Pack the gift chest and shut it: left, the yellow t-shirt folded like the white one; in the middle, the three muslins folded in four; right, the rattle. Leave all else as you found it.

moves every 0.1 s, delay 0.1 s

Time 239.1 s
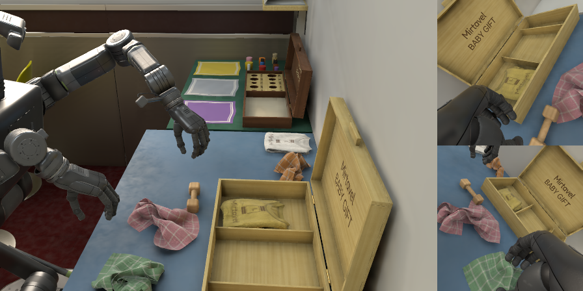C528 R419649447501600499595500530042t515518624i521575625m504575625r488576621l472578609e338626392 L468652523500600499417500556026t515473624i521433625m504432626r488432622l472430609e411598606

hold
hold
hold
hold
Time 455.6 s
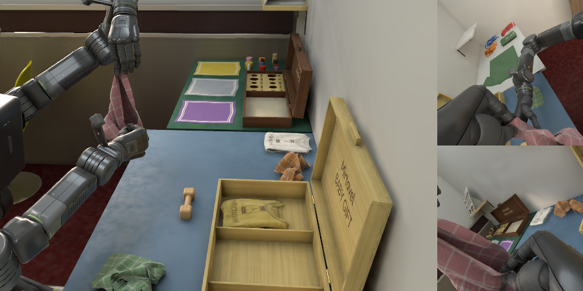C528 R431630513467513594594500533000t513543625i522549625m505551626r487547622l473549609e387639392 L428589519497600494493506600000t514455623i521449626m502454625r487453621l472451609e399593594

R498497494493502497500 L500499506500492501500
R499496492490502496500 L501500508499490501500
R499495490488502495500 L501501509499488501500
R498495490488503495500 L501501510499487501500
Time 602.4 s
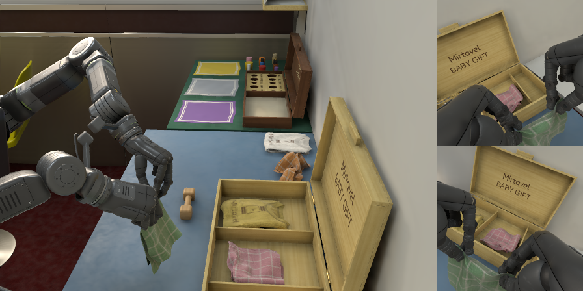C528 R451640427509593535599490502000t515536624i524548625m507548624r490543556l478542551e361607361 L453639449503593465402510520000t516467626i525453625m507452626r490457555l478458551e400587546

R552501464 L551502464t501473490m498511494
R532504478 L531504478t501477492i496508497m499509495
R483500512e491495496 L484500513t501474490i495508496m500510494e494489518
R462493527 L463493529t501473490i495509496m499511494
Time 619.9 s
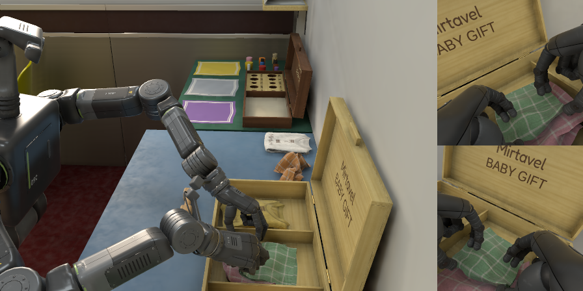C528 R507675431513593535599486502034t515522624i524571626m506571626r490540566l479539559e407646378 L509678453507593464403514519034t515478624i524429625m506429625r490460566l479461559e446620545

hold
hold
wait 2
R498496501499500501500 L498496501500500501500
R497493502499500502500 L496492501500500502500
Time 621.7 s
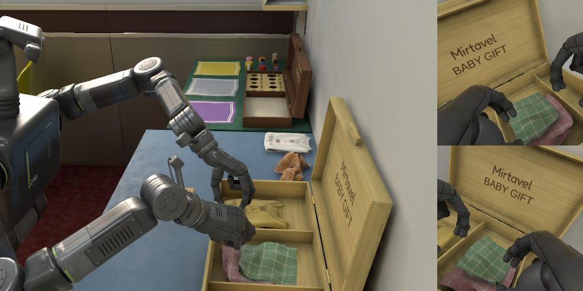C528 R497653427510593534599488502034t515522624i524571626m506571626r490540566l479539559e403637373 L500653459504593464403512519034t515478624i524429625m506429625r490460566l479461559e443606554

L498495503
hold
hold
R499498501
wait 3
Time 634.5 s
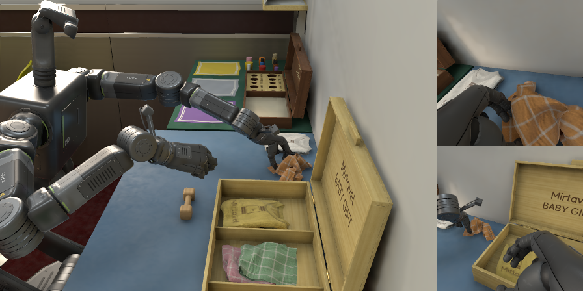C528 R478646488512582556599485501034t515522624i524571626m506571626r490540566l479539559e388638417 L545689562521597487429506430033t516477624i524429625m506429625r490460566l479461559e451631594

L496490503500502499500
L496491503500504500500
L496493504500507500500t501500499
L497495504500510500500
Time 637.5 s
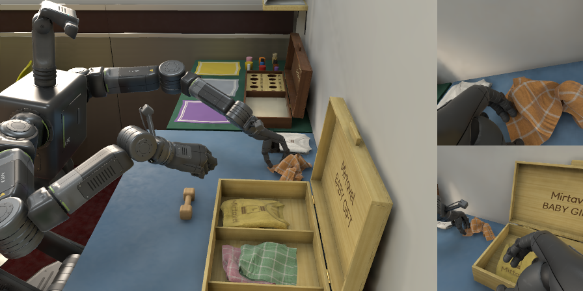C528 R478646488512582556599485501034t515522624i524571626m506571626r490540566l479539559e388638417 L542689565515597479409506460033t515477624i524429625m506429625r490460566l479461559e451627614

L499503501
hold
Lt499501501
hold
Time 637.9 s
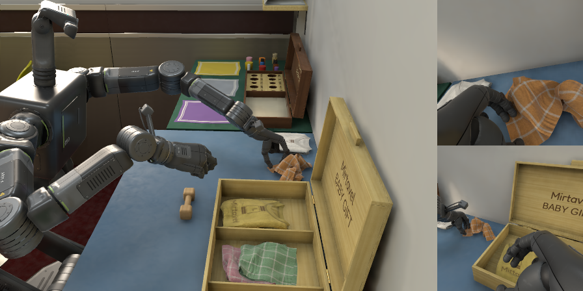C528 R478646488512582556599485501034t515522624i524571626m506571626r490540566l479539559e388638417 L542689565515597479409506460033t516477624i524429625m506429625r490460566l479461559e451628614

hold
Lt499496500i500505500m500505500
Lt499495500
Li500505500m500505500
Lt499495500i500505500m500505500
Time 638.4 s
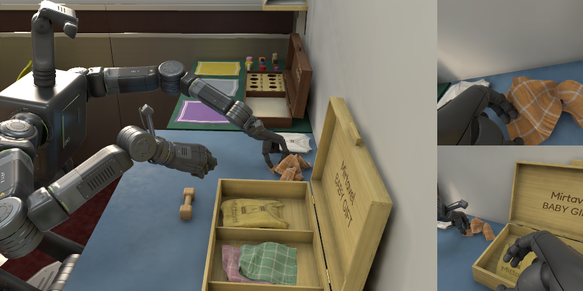C528 R478646488512582556599485501034t515522624i524571626m506571626r490540566l479539559e388638417 L542689564515597479409505460026t516474624i524433625m506433625r490460566l479461559e451628614

Lt499495500i500505500m500505500
Lt499495500i500505500m500505500
L499502501t499495500i500505500m500505500
Lt499495500i500505500m500505500
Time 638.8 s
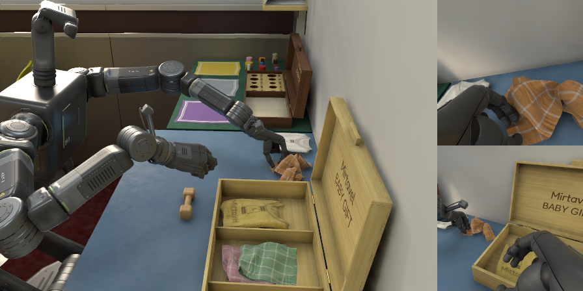C528 R478646488512582556599485501034t515522624i524571626m506571626r490540566l479539559e388638417 L542689565515597479409506460013t516468625i524440626m506440625r490460566l479461559e451628614

Lt499495500i500506500m500505500
L499503501t500495500i500506500m500504501
Lt500495500i500506500m500504501
Lt500494499i500506499m500504500
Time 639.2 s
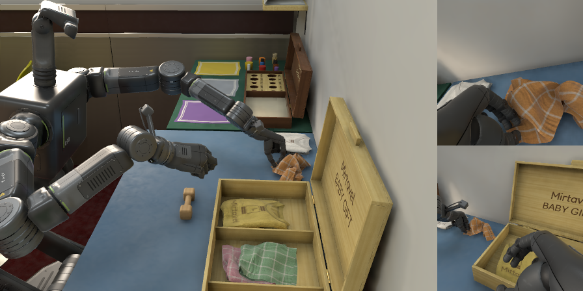C528 R478646488512582556599485501034t515522624i524571626m506571626r490540566l479539559e388638417 L543689565516597479409506460002t515463625i524447626m506445625r490460566l479461559e451628614

Lt500494499i500507498m500505500
Lt500493500m500505500
Lt500498500m500505500
Lt500498499m500506500
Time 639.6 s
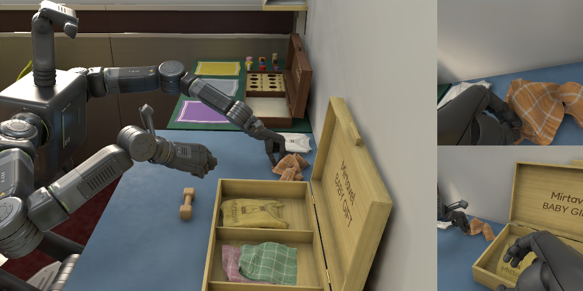C528 R478646489512582556599485501034t515522624i524571626m506571626r490540566l479539559e388638417 L543689565516597480409506460000t515462626i525450625m507448626r490460566l479461559e451627614

Lt502484494i497506498m499507497r500500499l500500499
L497504500t503471488i495510495m498511493r500500497l500500498
Lt505461481i494515493m498515490l501500497
Lt506463482r500500497
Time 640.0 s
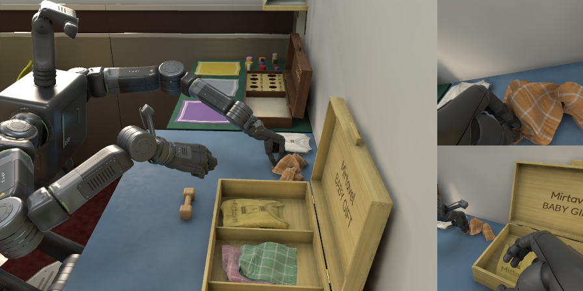C528 R478646488512582556599485501034t515522624i524571626m506571626r490540566l479539559e388638417 L542689564516597479409506460000t512461625i523451625m505449625r490460563l479461557e451627614

Lm500515491r500500497l501499497
Lr500500497
Lr500500497l500500498
Lr500499497l500500498
Ll500500498
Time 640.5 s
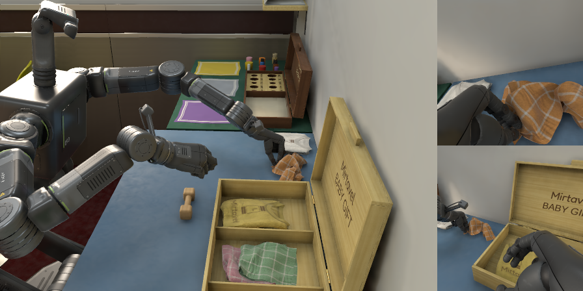C528 R478646488512582556599485501034t515522624i524571626m506571626r490540566l479539559e388638417 L542689565516597479409506460000t513460625i524453625m505449625r490460560l479461554e451627614

Lr500499498l500499498
hold
Lr499499498l500499499
Ll500499499
L499504501r500499499
Lr500499499
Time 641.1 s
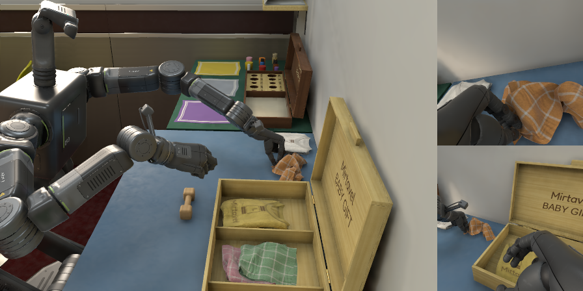C528 R478646488512582556599485501034t515522624i524571626m506571626r490540566l479539559e388638417 L542689565516597479409506460000t513460625i524453625m505449625r490458556l478459551e451627614

hold
L499503501
Lr500499500
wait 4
L498501501
L498499501
L497495501m499516491
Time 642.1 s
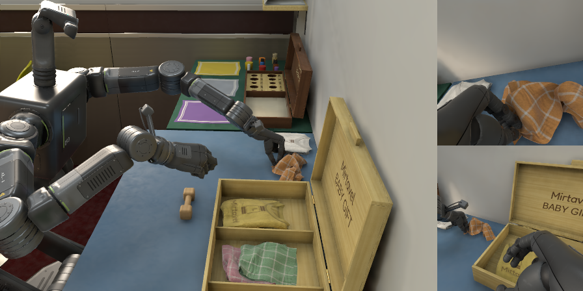C528 R478646488512582556599485501034t515522624i524571626m506571626r490540566l479539559e388638417 L542689565515597479409506460000t513460625i524452625m505449625r490457556l478459551e451627614

L496491501
L495486501t506468485i495512494m499514492l500499500
L495485502t504475490i496509496m499511495
L494485502t504481493i497506497m499508496r500500499
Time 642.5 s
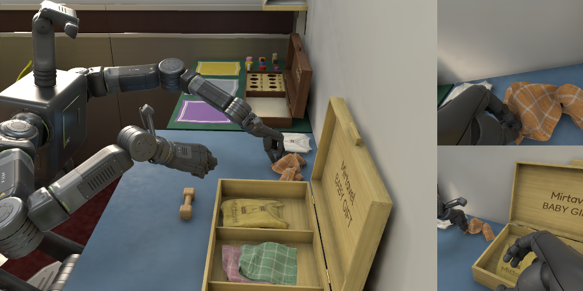C528 R478646488512582556599485501034t515522624i524571626m506571626r490540566l479539559e388638417 L541684565515597479409506460000t513460625i524452625m506449625r490457556l478458551e451625616

L494485502
L493487501
L494489502
L495492502
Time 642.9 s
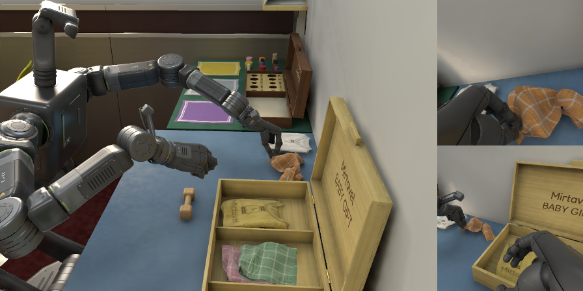C528 R478646488512582556599485501034t515522624i524571626m506571626r490540566l479539559e388638417 L538680565515597479409506460000t513460625i524451625m506448625r490457555l478458551e450622618

L496494501i498508497
hold
L499498501
Lt503481493
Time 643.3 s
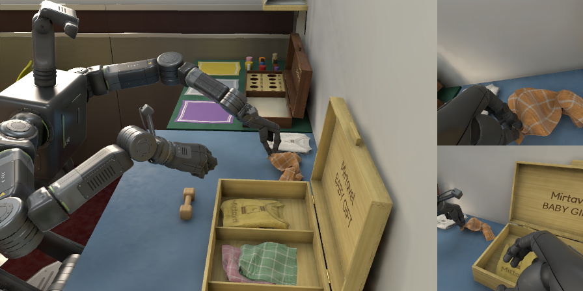C528 R478646488512582556599485501034t515522624i524571626m506571626r490540566l479539559e388638417 L538678565515597479409506460000t513460625i524451625m506448625r490457555l478458551e450621620

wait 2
L497496500
L495491500500501499500
L493485500499502497500e498490507
L491480501499503496500
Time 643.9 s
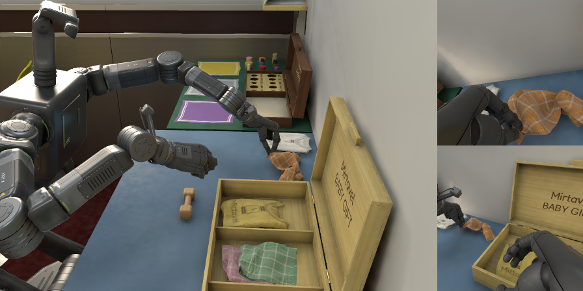C528 R478646488512582556599485501034t515522624i524571626m506571626r490540566l479539559e388638417 L537676565516597479408507461000t513460625i524451625m506448625r490457555l478458551e450620620

L489475500499504496500
L487472500500505496500
L486471499500505496500
L487471499499505496500e493486513
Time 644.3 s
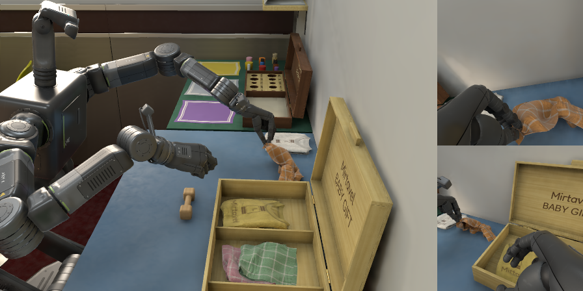C528 R478646489512582556599485501034t515522624i524571626m506571626r490540566l479539559e388638417 L532664564521595477406513467000t513460625i524451625m506448625r490457555l478458551e447613628

L487470499499505496500e493486512
L487470499499505496500e492487513
L488470499499506496500e493488511
L489469499500506496500e492488511
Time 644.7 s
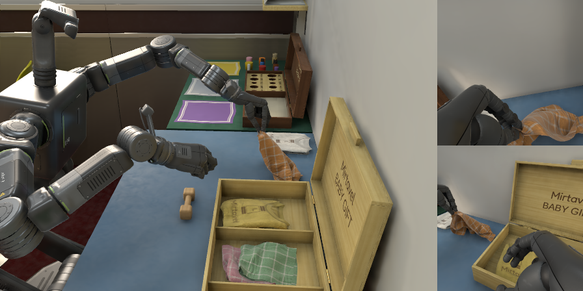C528 R478646488512582556599485501034t515522624i524571626m506571626r490540566l479539559e388638417 L527652563525593474405518474000t513460625i524451625m506448625r490457555l478458551e444607633

L488470499500505496500e493488509
L487470498499505496500e492488509
L487469498499506496500
L488470499499506496500
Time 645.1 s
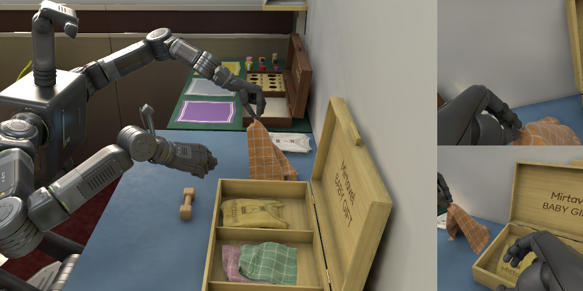C528 R478646488512582556599485501034t515522624i524571626m506571626r490540566l479539559e388638417 L523641562528592472405523480000t513460625i524451625m506448625r490457555l478458551e441603636

L488471500500506496500
L487471500500505496500
L486471500499505496500
L485471499499505497500e490488508
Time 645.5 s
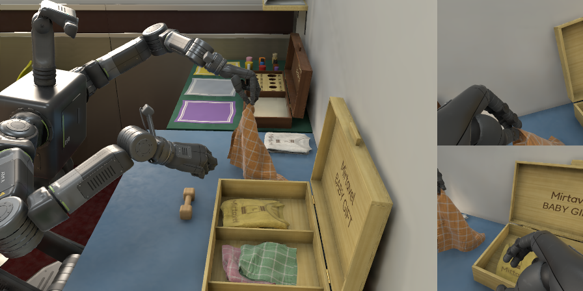C528 R478646489512582556599485501034t515522624i524571626m506571626r490540566l479539559e388638417 L517627561532590469405530489000t513460625i524451625m506448625r490457555l478458551e437599641

L484471500499506497500
L484472500499506496500
L484473501499505496500
L483472501499505496500
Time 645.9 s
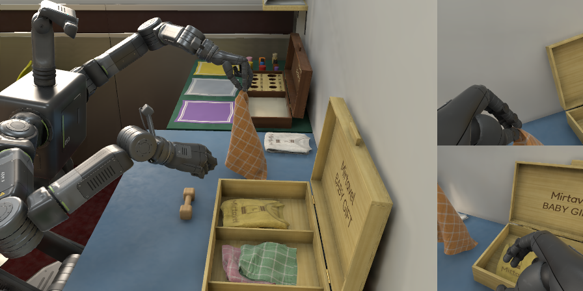C528 R478646489512582556599485501034t515522624i524571626m506571626r490540566l479539559e388638417 L511615561534587465406535496000t513460625i524451625m506448625r490457555l478458551e433595645

L482473501499505497500
L482472501498505497500
L482473501498505497500e490492507
L481473501499505496500
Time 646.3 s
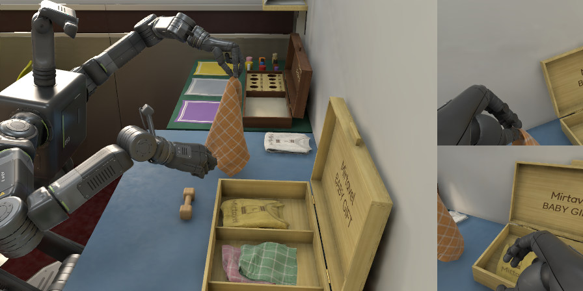C528 R478646489512582556599485501034t515522624i524571626m506571626r490540566l479539559e388638417 L505606560535585462408538501000t513460625i524451625m506448625r490457555l478458551e430593648

L483476501499505497500
L485480501499504498500
L489486502499503498500
L492490502
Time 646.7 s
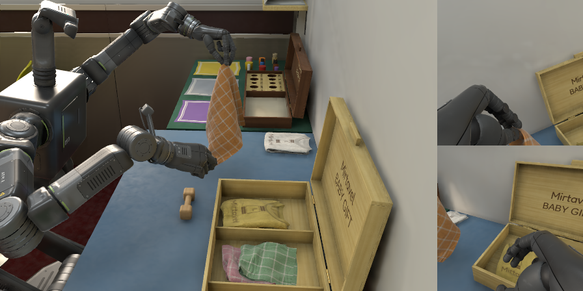C528 R478646489512582556599485501034t515522624i524571626m506571626r490540566l479539559e388638417 L498596560536583458410543507000t513461625i524451625m506448625r490457555l478458551e426590651

L496494501
hold
hold
hold
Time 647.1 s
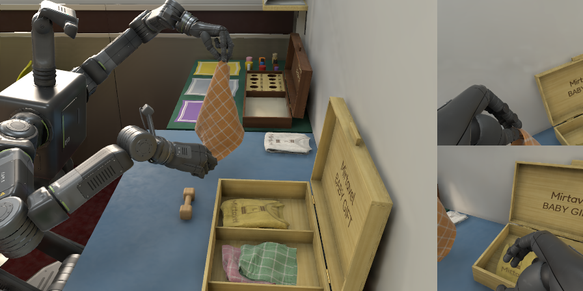C528 R478646489512582556599485501034t515522624i524571626m506571626r490540566l479539559e388638417 L497595560536583458410543507000t513461625i524452625m506448625r490457555l478458551e425590651

hold
hold
hold
hold
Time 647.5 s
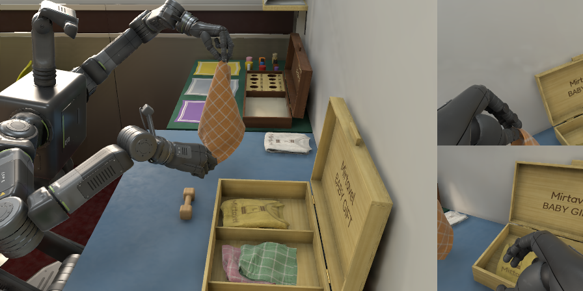C528 R478646489512582556599485501034t515522624i524571626m506571626r490540566l479539559e388638417 L497595560536583458410543507000t513461625i524452625m506448625r490457555l478458551e425590651

hold
hold
hold
hold
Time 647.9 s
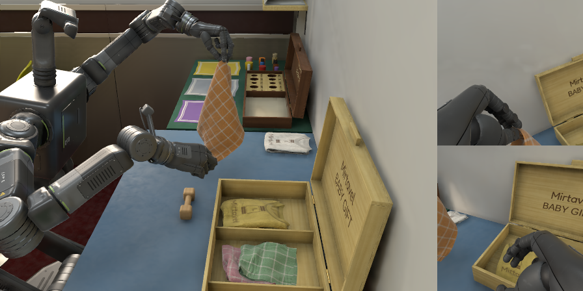C528 R478646489512582556599485501034t515522624i524571626m506571626r490540566l479539559e388638417 L497595560536583458410543507000t513461625i524452625m506448625r490457555l478458551e425590651

hold
hold
hold
hold
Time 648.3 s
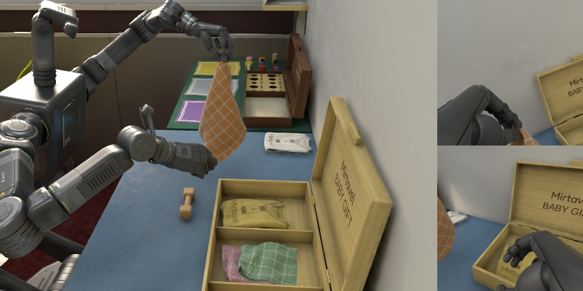C528 R478646489512582556599485501034t515522624i524571626m506571626r490540566l479539559e388638417 L497595560536583458410543507000t513461625i524452625m506448625r490457555l478458551e425590651

hold
hold
hold
hold
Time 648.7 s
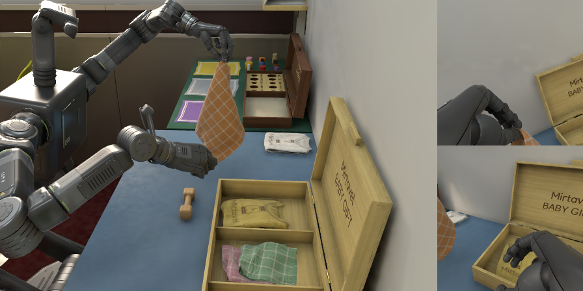C528 R478646489512582556599485501034t515522624i524571626m506571626r490540566l479539559e388638417 L497595560536583458410543507000t513461625i524452625m506448625r490457555l478458551e425590651

hold
hold
hold
hold
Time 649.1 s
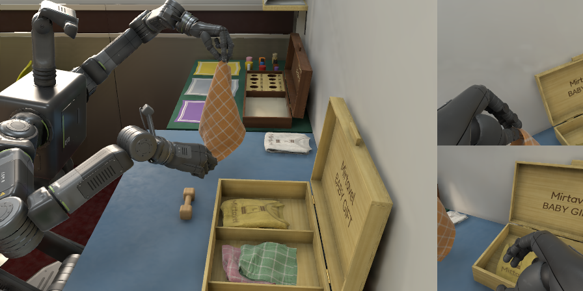C528 R478646489512582556599485501034t515522624i524571626m506571626r490540566l479539559e388638417 L497595560536583458410543507000t513461625i524452625m506448625r490457555l478458551e425590651

hold
hold
hold
hold
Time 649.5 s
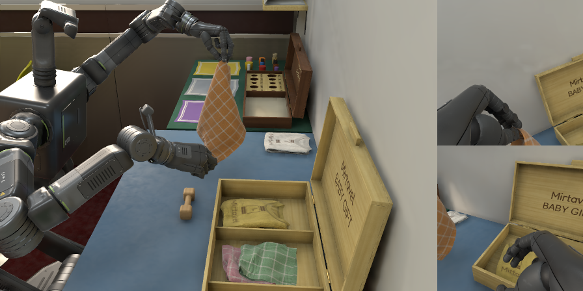C528 R478646489512582556599485501034t515522624i524571626m506571626r490540566l479539559e388638417 L497595560536583458410543507000t513461625i524452625m506448625r490457555l478458551e425590651

hold
hold
hold
hold
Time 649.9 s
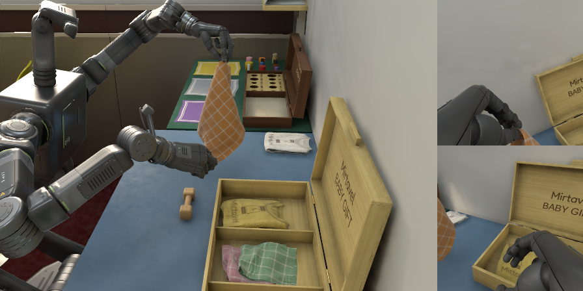C528 R478646489512582556599485501034t515522624i524571626m506571626r490540566l479539559e388638417 L497595560536583458410543507000t513461625i524452625m506448625r490457555l478458551e425590651

hold
hold
hold
hold
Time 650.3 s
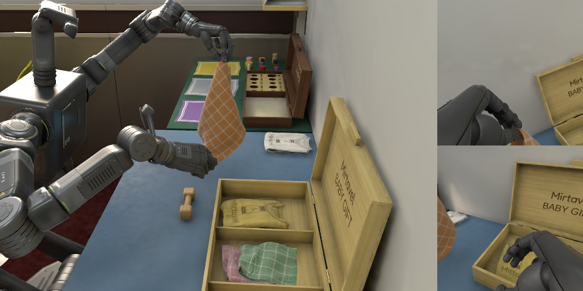C528 R478646489512582556599485501034t515522624i524571626m506571626r490540566l479539559e388638417 L497595560536583458410543507000t513461625i524452625m506448625r490457555l478458551e425590651

hold
hold
B496501500
B485505500
B469509500
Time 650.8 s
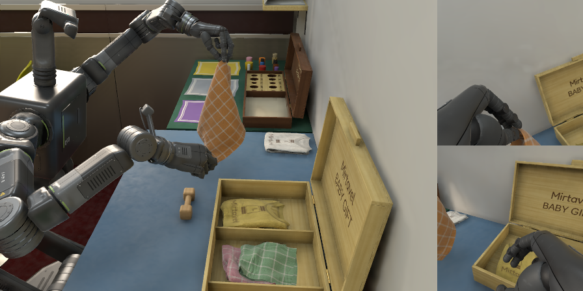C528 R478647489512582556599485501034t515522624i524571626m506571626r490540566l479539559e388638418 L497595560536583458410543507000t513461625i524451625m506448625r490457555l478458551e425590651

B456513500
B450515500
R497498502500500500500 B451515500
B458513500
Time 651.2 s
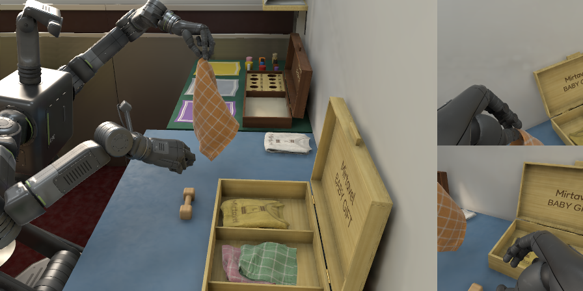C528 R457645497512582556599485501034t515522624i524571626m506571626r490540566l479539559e366638426 L476594569537583458410544507000t513461625i524452625m506448625r490457555l478458551e403590660

B470509500
B486504500
hold
R504501498
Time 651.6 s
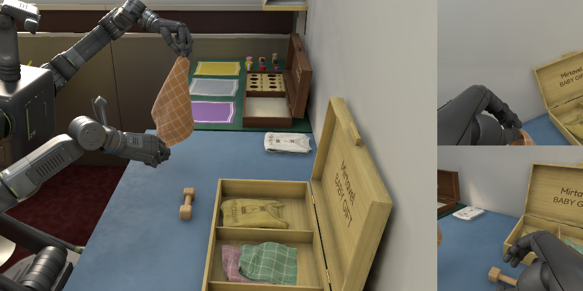C528 R447646501512582556599485501034t515522624i524571626m506571626r490540566l479539559e358638429 L466594573537583458410543507000t513461625i524452625m506448625r490457555l478458551e395590663

L501500499500501500500
hold
hold
hold
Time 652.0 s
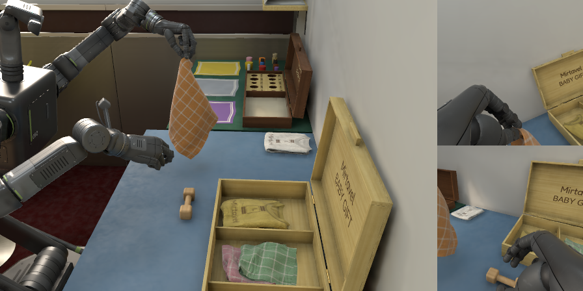C528 R449646500511582557599486501034t515522624i524571626m506571626r490540566l479539559e359638429 L468595572536583458410543508000t513461625i524452625m506448625r490457555l478458551e396590663

hold
hold
hold
hold
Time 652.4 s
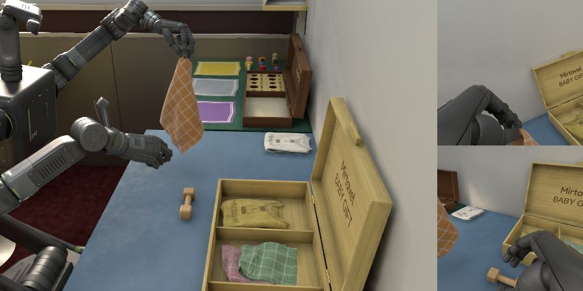C528 R449646500511582557599486501034t515522624i524571626m506571626r490540566l479539559e359638429 L467595572536583458410543508000t513461625i524452625m506448625r490457555l478458551e396590663

hold
hold
hold
hold
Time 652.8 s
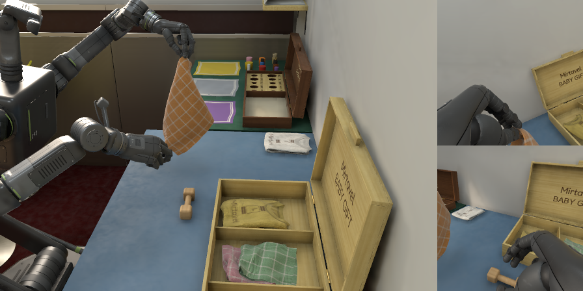C528 R448646501511582557599486501034t515522624i524571626m506571626r490540566l479539559e358638429 L467595572536583458410543508000t513461625i524452625m506448625r490457555l478458551e396590663

hold
hold
hold
hold
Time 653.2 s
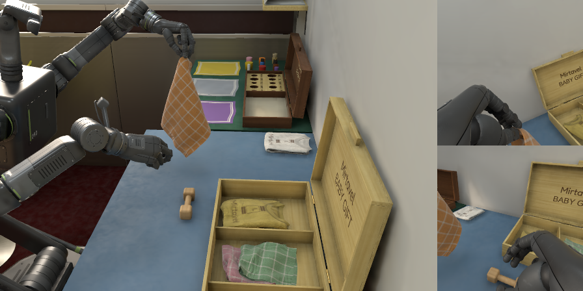C528 R448646500511582557599486501034t515522624i524571626m506571626r490540566l479539559e358638429 L467595572536583458410543508000t513461625i524452625m506448625r490457555l478458551e396590663

hold
hold
hold
hold
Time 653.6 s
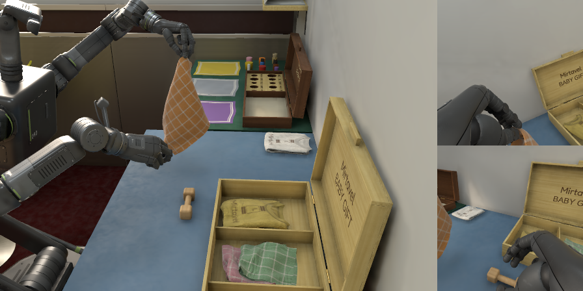C528 R448646500511582557599486501034t515522624i524571626m506571626r490540566l479539559e359638429 L467595572536583458410543508000t513461625i524452625m506448625r490457555l478458551e396590663

hold
hold
hold
hold
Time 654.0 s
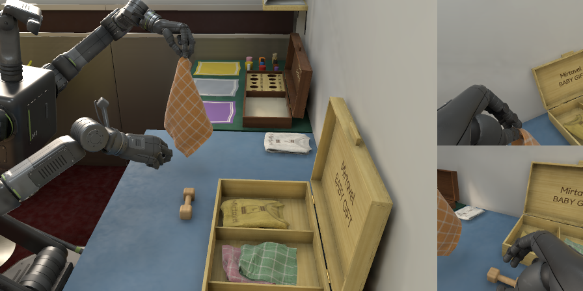C528 R448646500511582557599486501034t515522624i524571626m506571626r490540566l479539559e359638429 L467595572536583458410543508000t513461625i524452625m506448625r490457555l478458551e396590663

hold
hold
hold
hold
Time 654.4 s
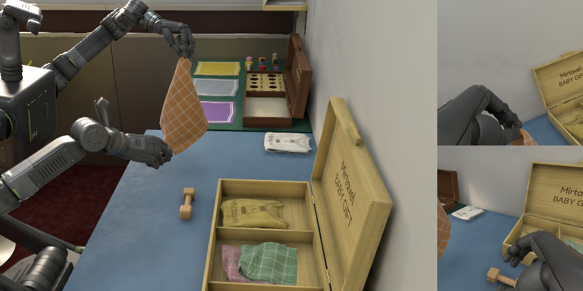C528 R448646500511582557599486501034t515522624i524571626m506571626r490540566l479539559e359638429 L467595572536583458410543508000t513461625i524452625m506448625r490457555l478458551e396590663

hold
hold
hold
hold
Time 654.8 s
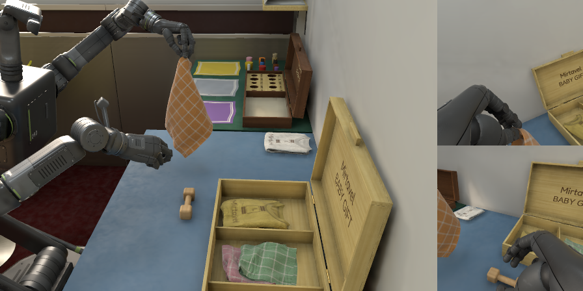C528 R448646501511582557599486501034t515522624i524571626m506571626r490540566l479539559e359638429 L467595572536583458410543508000t513461625i524452625m506448625r490457555l478458551e396590663

hold
hold
hold
hold
